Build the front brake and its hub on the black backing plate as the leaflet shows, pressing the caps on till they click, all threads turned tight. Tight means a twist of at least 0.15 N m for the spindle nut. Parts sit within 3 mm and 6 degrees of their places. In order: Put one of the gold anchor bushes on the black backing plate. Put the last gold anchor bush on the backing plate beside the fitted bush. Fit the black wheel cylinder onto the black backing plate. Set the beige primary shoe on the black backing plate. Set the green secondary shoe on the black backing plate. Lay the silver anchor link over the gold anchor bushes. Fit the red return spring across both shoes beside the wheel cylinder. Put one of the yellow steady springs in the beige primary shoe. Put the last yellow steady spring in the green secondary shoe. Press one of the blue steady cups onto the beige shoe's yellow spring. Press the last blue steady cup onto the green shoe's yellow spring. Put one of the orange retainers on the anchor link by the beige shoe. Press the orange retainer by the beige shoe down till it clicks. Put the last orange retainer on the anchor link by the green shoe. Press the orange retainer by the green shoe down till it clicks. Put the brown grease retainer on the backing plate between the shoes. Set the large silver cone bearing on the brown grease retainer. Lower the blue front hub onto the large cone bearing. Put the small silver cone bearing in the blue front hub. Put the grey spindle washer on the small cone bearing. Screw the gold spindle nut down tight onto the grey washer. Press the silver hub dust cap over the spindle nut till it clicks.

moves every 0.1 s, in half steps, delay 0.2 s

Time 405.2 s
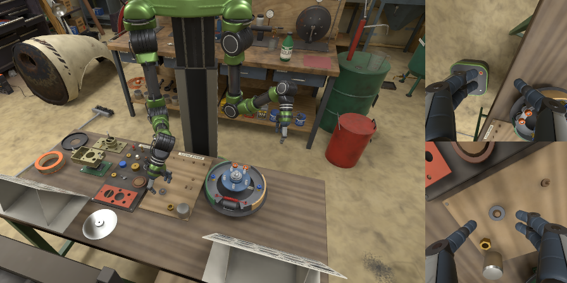C542 R437727431500600500559500581067t500457646i512541647m488541647e425693525 L584700487499600499496499400062t500540645i512461647m488461647e529697545

R499544502
R499550502t500505500i500495500m500495500
R499542502t500505500i500495500m500495500
R499532502t500505500i500495500m500495500
R499518502t500505500i500495500m500495500
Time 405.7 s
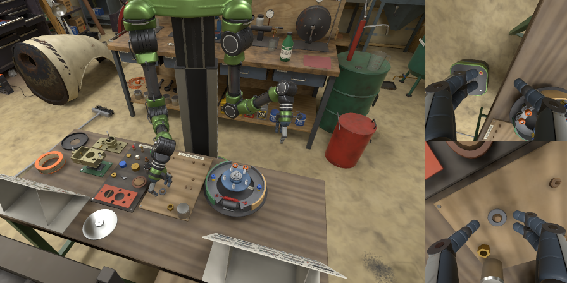C542 R437735431500600500559500581054t500464646i512535647m488535647e424693527 L584700487499600499496499400062t500540645i512461647m488461647e529697545

Rt500505500i500495500m500495500
Rt500505500i500495500m500495500
Rt500505500i500495500m500495500
Rt500505500i500495500m500495500
Rt500505500i500495500m500495500
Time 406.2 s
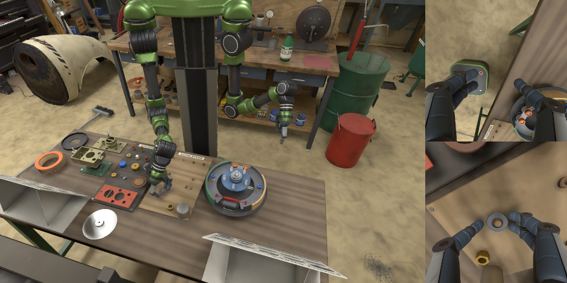C542 R437737431500600499559500581040t500471646i512528647m488528647e424694528 L584700487499600499496499400062t500540645i512461647m488461647e529697545

Rt500505500i500495500m500494500
Rt500505500i500495500m500494500
Rt500501500i500499500m500499500
Rt500504499i500497499m500497499
Rt500508497i500495498m500494498
Rt500510497i500493498m500492498
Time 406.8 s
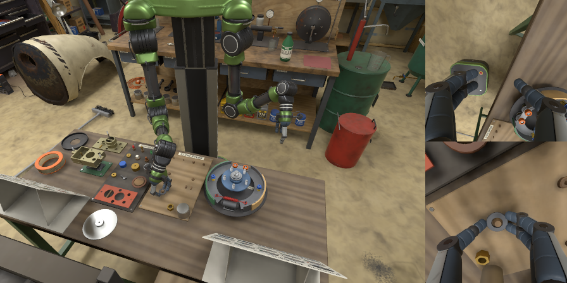C542 R437737431500600499559500581031t500475646i512523647m488523647e424694528 L584700487499600499496499400062t500540645i512461647m488461647e529697545

hold
R499494502i500493498m500491497
R508476502
R521454503
R556432502
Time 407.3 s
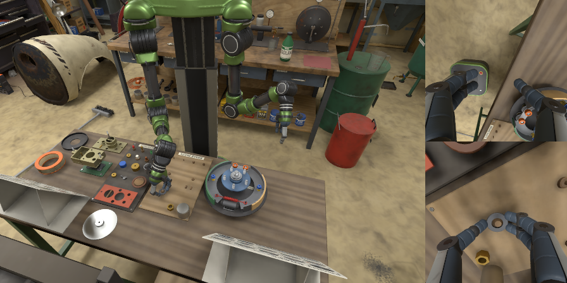C542 R437737431500600500559500581029t500477645i512522646m488523647e424694528 L584700487499600499496499400062t500540645i512461647m488461647e529697545

R591422501
R622418500
R635420500
R640422500
R641426501
